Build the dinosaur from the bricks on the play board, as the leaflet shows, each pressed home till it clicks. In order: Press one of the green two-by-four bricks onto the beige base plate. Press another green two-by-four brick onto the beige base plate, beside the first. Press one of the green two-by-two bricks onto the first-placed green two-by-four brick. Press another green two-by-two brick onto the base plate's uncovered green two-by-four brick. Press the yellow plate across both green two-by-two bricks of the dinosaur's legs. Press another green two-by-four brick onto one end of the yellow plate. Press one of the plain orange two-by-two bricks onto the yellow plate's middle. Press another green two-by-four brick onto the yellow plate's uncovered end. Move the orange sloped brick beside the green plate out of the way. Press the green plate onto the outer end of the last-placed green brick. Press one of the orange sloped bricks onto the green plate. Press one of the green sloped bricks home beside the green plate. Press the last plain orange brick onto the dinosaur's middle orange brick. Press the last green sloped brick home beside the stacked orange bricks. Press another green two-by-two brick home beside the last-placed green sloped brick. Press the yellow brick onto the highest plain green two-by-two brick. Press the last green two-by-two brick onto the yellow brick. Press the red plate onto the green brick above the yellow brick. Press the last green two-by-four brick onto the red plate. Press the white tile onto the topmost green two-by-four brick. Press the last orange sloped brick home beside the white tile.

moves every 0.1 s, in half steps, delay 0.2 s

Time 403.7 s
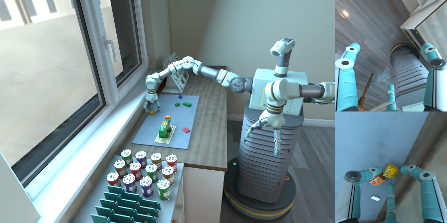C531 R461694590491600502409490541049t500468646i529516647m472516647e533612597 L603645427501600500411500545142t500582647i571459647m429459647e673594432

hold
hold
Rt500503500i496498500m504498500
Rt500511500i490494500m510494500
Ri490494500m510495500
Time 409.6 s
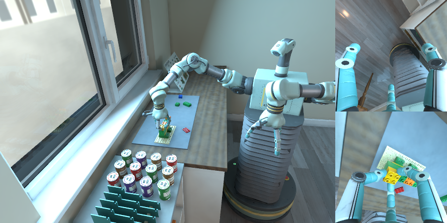C531 R482676508500599510530490595028t500481644i521511645m480511645e532590544 L603645427500600500411500545142t500582647i571459647m429459647e673594432

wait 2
R505506504t500507497i483493492m517494493
R505502504t500499500i500499500m500499500
R505498504t500498500i501500500m499500500
Rt500499500
R503494503t500499500i500501500m500501500
R503494503500500500500t500497500i501502500m498502500
Rt500497500i502503500
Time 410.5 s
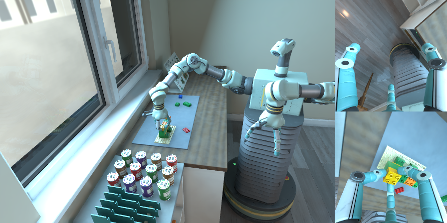C531 R482677508500599510530490595032t500479644i523511645m478511645e532590544 L602645427501600500411500545142t500582647i571459647m429459647e673594432

Rm498502500
R504496501t500498500
R504492501t500496502i501501501m498502501
R504478501t500495502i501501501
R505458507500502500500t500495502i501501501
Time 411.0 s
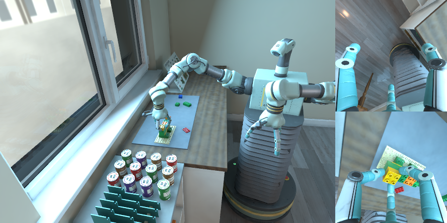C531 R482676508501599510530490595038t500475644i525514646m475513645e532590544 L603645427501600500411500545142t500582647i571459647m429459647e673594432

R512434530499514502500m499501501
R519422562499526504500t500496501i502502500m497502501
R530434605498546506500
R540456641498560506500i502501500
R545478666495572506500
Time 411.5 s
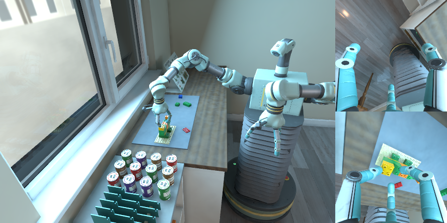C531 R484668512500600510537491593047t500468646i527516647m473516647e535585548 L603645427501600500411500545142t500582647i571459647m429459647e673594432

R549492677495578506500e553460631
R551498681496582505500
R554498684496582505500
R554498684496582505500
R553498685496582505500
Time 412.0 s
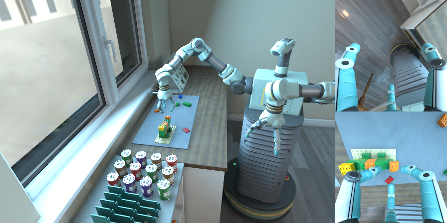C531 R491664543500600506575496566049t500467647i528516647m472516647e544576572 L603645427501600500411500545142t500582647i571459647m429459647e673594432

R553498685497582503500
R553498685497582503500
R551502684497582503500
R551514684497582503500
R551542684496582502500
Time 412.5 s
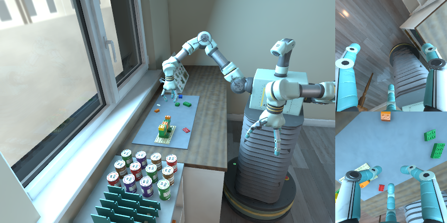C531 R500664577500600503598500519049t500467647i528516647m472516647e558571592 L603645427501600500411500545142t500582647i571459647m429459647e673594432

R549576680496580502500
R544608658497570500500
R537626626498556499500
R525612583500536500500
R515586545500520500500
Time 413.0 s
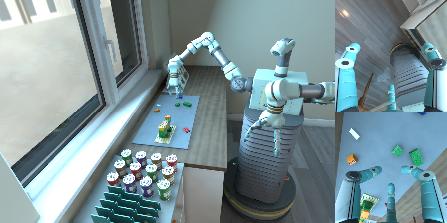C531 R508676610500600500595500469049t500467647i528516647m472516647e567575607 L603645427501600500411500545142t500582647i571459647m429459647e673594432

R509552520
hold
hold
hold
hold
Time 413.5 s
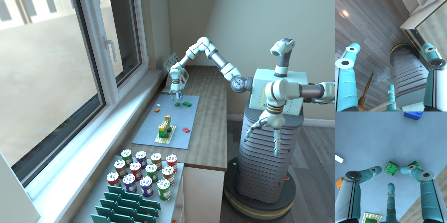C531 R510690618500600500590500457049t500467647i528516647m472516647e563584613 L603645427501600500411500545142t500582647i571459647m429459647e673594432

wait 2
R502508501
R502522501
R502534501
R502540501
R502534501
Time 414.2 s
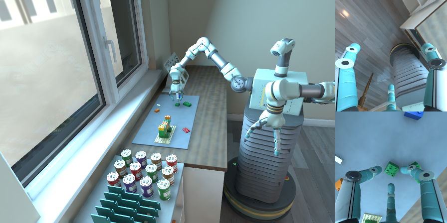C531 R510691618500600500591500457049t500467647i528516647m472516647e563585613 L603645427501600500411500545142t500582647i571459647m429459647e673594432

R502526501
hold
hold
hold
Rt500504500i496498500m504498500
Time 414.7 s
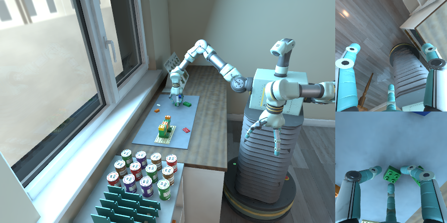C531 R510698618500600500591500457049t500467647i528516647m472516647e560588614 L603645427501600500411500545142t500582647i571459647m429459647e673594432

Rt500512500i490494500m511494500
Rt500503499i497498499m504498499
Rt500510496i486492494m514492494
Rt500503500i498499499m502499499
Rt500510497i487493495m513493495
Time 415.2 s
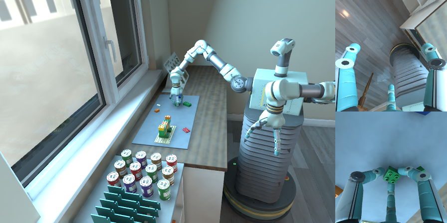C531 R510698618500600500590500457036t500475646i523513647m477513647e560588614 L603645427501600500411500545142t500582647i571459647m429459647e673594432

Rt500517493i476488488m525487487
Rt500522488i469484480m532483479
Rm531484480
hold
Ri470485481
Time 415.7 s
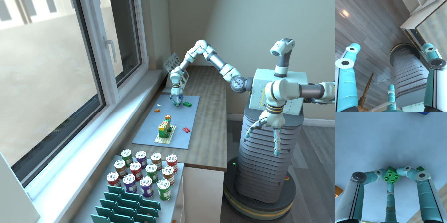C531 R510698618500600500591500457028t500480645i521510645m480510645e560588614 L603645427501600500411500545142t500582647i571459647m429459647e673594432

Rm531485480
Rt500520490
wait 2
R499482486500498500500i469486481
R492460465
R483420426500496500500
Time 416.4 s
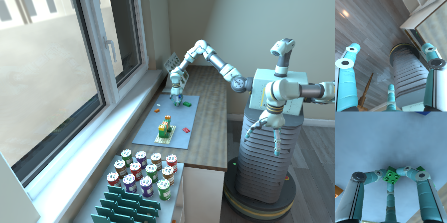C531 R510698618500600500591500457028t500480644i521510645m480510645e560588614 L603645427501600500411500545142t500582647i571459647m429459647e673594432

R475386392500496500500
R466358361500494500500
R463348343500492500500
R461364333498492499500
R460394331498492499500t500519490i469486481m532486480
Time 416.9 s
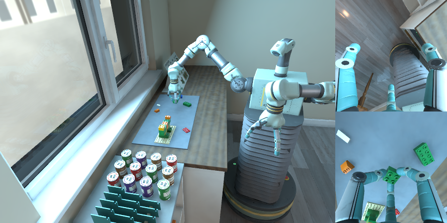C531 R506681602500600501592501460028t500481644i521510645m480510645e561579606 L603645427501600500411500545142t500582647i571459647m429459647e673594432

R459432329498492499500
R459464329498492499500
R459484329498492499500
R459494329498492499500
R459498329498492499500e432532416
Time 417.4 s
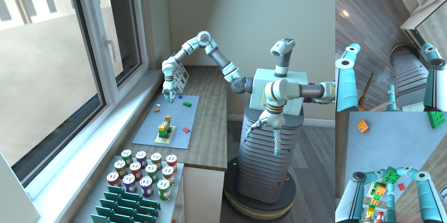C531 R498665570501600501594500465028t500481644i521510645m480511645e557569588 L603645427501600500411500545142t500582647i571459647m429459647e673594432

R459498329i468487481m532486480e432538413
R459498332497494500500e435540406
R459498332497494500500
R461498333497492500500e442548388
R462498337e446556386
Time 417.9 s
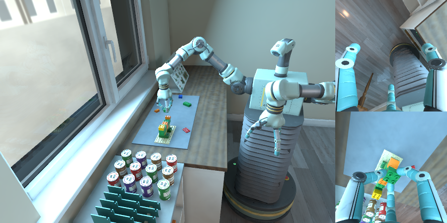C531 R489665538501600501595499469028t500481644i521511645m480511645e546574570 L603645427501600500411500545142t500582647i571459647m429459647e673594432

R468500363498494499500
R475504392
R486514432497496500500
R494522464
hold
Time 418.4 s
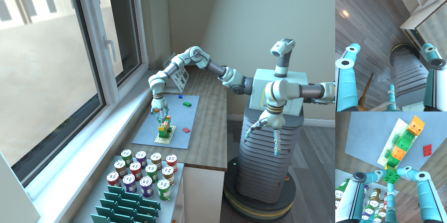C531 R483665511502600501596498473028t500481644i521511645m480511645e537582550 L603645427501600500411500545142t500582647i571459647m429459647e673594432

R503510497
R503502500i467488480m533487479
hold
hold
hold
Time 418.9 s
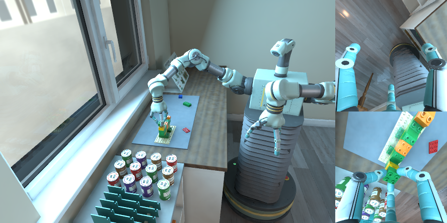C531 R482668508502600500596498474028t500481644i521511645m480511645e535585547 L603645427501600500411500545142t500582647i571459647m429459647e673594432

hold
R504500501502500501500
R504504501
R504506501
R504508501
R503508503t500517491m533488480
R503508503
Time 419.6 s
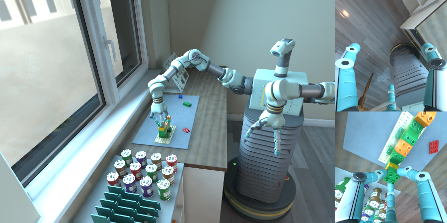C531 R482669508502600501596499473028t500481644i521511645m480511645e535585547 L603645427501600500411500545142t500582647i571459647m429459647e673594432

R503506503
Ri468488481m533487479
hold
hold
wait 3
R504506501
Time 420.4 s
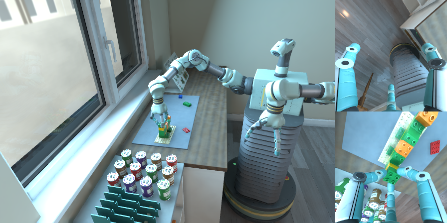C531 R482671508501600501596499473028t500481644i521511645m480511645e535585547 L603645427501600500411500545142t500582647i571459647m429459647e673594432

R504510501
R504516501
R504518501
R504518501
Rt500516492m533488480
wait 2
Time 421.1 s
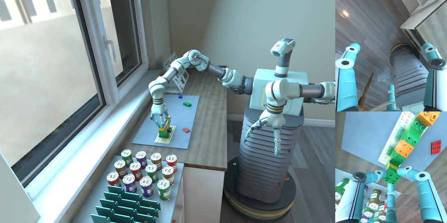C531 R482671508501600500596499474027t500481644i521511645m480511645e535586547 L603645427500600500411500545142t500582647i571459647m429459647e673594432

hold
R503506503t500508496i482493492m518493492
R503502503t500499500i499500500m501500500
R503498503t500499500i501501500m499501500
R502496501
Rt500499500i500501500m499501500
R504490501t500497500i501501500m498502500
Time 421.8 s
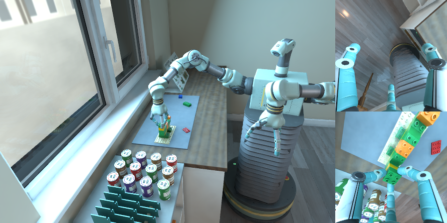C531 R482672508502600501596499474032t500479644i523512646m478511646e535586547 L603645427501600500411500545142t500582647i571459647m429459647e672594432

Rt500493501i503503500m496503500
Rt500493502i504504501m496503501
Rt500494502i502503501
R504494501i501501501
R504482501t500498500
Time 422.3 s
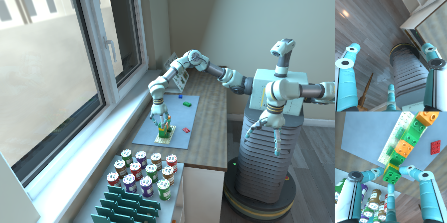C531 R482671508502600501596499474043t500472646i527515646m474515646e535586547 L603645427501600500411500545142t500582647i571459647m429459647e673594432

R504466501
R504452501t500499500e504492501
R503448503e501496506
R504460501e498500506
Re496504502
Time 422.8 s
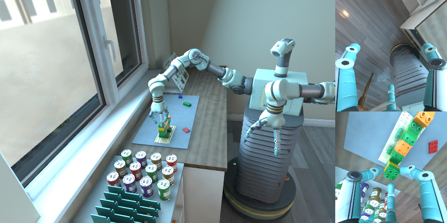C531 R482667508501600501596499473046t500469646i527516647m473515647e536584547 L603645427501600500411500545142t500582647i571459647m429459647e673594432

R502488501
hold
hold
hold
hold
Rt500492503i506504502m493504502
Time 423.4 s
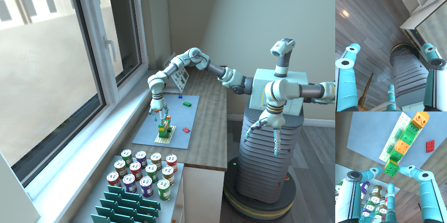C531 R482663508502600501596499473046t500469646i527516647m473515647e536584549 L603645427501600500411500545142t500582647i571459647m429459647e673594432

Rt500479504i520512504m479512504
Rt500464503i534520502m466520502
Rt500462499i536521498m465521498
Rt500472496i525514495m475515495
Rm488507496
Rt500493498
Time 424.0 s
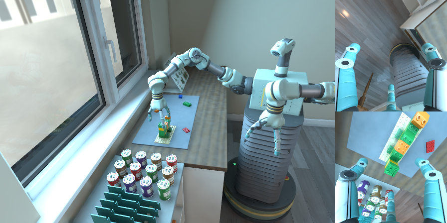C531 R482663508502600501596499473130t500428650i564537650m437537649e536584549 L603645427501600500411500545142t500582647i571459647m429459647e673594432

hold
Rt500499500
R504494501t500506500i496498500m504498500
R507486504500494500500t500513500i489494500m511494500
R513474506500484500500i489494500m510494500
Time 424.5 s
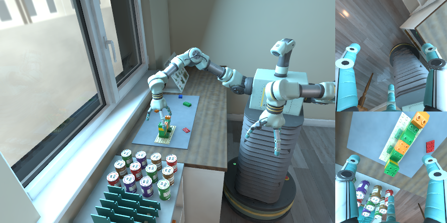C531 R482663508502600501596499473142t500418647i571541646m430541646e536584549 L603645427501600500411500545142t500582647i571459647m429459647e673594432

R524460512500464500500t500509499i490494500m510494500
R537448518499444502500t500506500i490494500m510494500
R549454522499424502500t500505500i490494500m510494500
R558466527499410502500t500506500i490494500m510494500
R562482528500400500500t500507500i490494500m510494500
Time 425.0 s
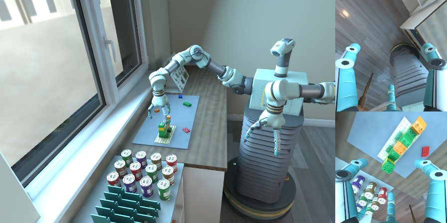C531 R485658510501600501600499492111t500434647i554531647m446531647e538581551 L603645427501600500411500545142t500582647i571459647m429459647e673594432

R564490529498396499500t500508500i490494500m510494500
R564494529498394499500t500508500i490494497m510494497
R564496529498396499500t500509500i490494493m510494493
R564498529500396500500t500509500i489494489m511494489
R564500529499396502500t500508500i495497494m505498494
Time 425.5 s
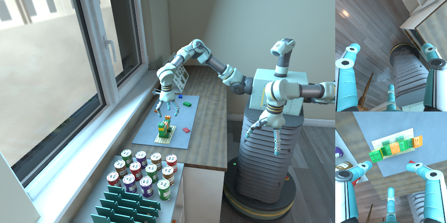C531 R496655515501600500585499553079t500446647i538522645m462522645e542577564 L603645427501600500411500545142t500582647i571459647m429459647e673594432

R564512529499394502500t500511493i496498494m504498494
R566526530500394500500t500512489i497499495m502498495
R564552529500394500500t500511487i498499496
R564574529500394500500t500510496i494497497m506497497
R564594529500396500500t500498502i500499500m500501500
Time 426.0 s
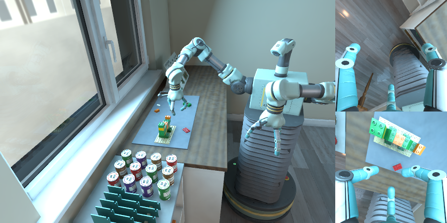C531 R507658520500600500532500595051t500464638i528516633m472516633e544577576 L603645427501600500411500545142t500582647i571459647m429459647e673594432

R562606528498398499500t500499499i501500500m499501500
R557612526498410499500t500502498i498499499m502498499
R549614522500424500500t500500499i501501500m499500500
R536606516500446500500t500500499
R525596510500464500500t500500498
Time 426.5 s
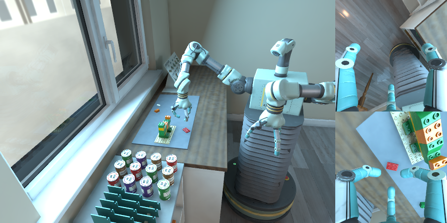C531 R518676525500600500468500595045t500468635i526515632m474515632e541585585 L603645427501600500411500545142t500582647i571459647m429459647e673594432

R513574506
R507552504
R504528501
R504512501
hold
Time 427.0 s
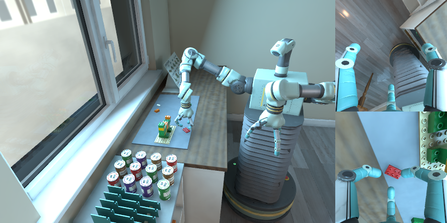C531 R522692527501600500450500586047t500468633i527516632m473516632e535594585 L603645427501600500411500545142t500582647i571459647m429459647e673594432

hold
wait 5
R504496511499496502500
R505500519499494502500
R505510519
R504526514500496500500
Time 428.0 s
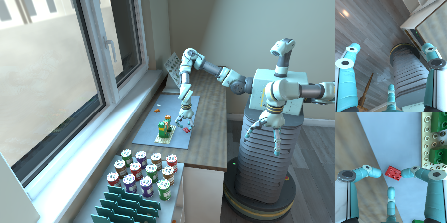C531 R522694527500600500449500586047t500468633i527516632m473516632e535595584 L603645427501600500411500545142t500582647i571459647m429459647e673594432

R502538507
R503544503
R502538501
R502528501
R502516501
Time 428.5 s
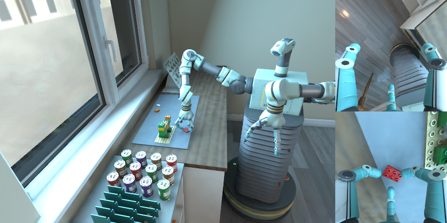C531 R522698529500600500447501585047t500468633i527516632m473516632e534597585 L603645427501600500411500545142t500582647i571459647m429459647e673594432

hold
hold
Rt500504500i497498501m503498501
R504498501t500511500i490494501m510494501
Ri490494500
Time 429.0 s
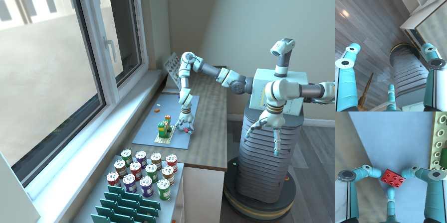C531 R522702529500600500447500585047t500468633i527516632m473516632e532600585 L603645427501600500411500545142t500582647i571459647m429459647e673594432

Rt500505499i495497499m505497499
R503498503t500500499
Rt500502497i492496495m507497495
Rt500505497i488494493m511495493
Rt500506497i487494492m512495493
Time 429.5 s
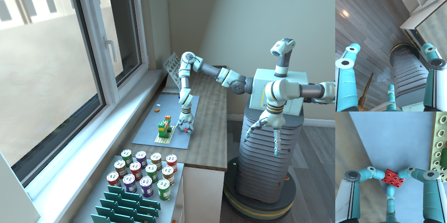C531 R522703529500600500447500585033t500476633i522512634m478512634e532600585 L603645427501600500411500545142t500582647i571459647m429459647e673594432

hold
Ri487496493
Rm513496493
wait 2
R494480495500506500500
R482458488500512500500
R450416469499530502500
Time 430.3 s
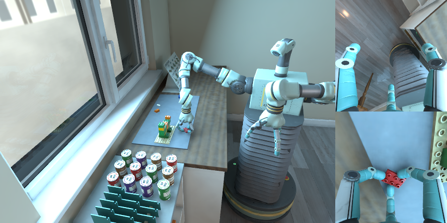C531 R522703529500600500447500585032t500477632i522510633m478511633e532600585 L603645427501600500411500545142t500582647i571459647m429459647e673594432

R418378451499550502500
R385344432499570502500t500504498i486497493
R365330418500582500500m514496492
R357338409498588499500
R359362408497586500500t500503499i486498493
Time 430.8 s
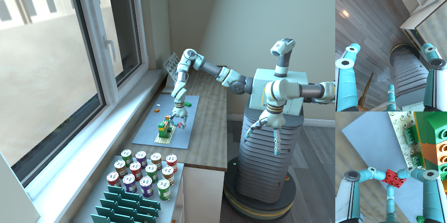C531 R509685522499600500471500596031t500478631i522511633m478511633e534595582 L603645427501600500411500545142t500582647i571459647m429459647e673594432

R378406418497576500500m514497492
R402450433497562500500
R436490458497540500500
R465516477
R486520491499510502500t500502499
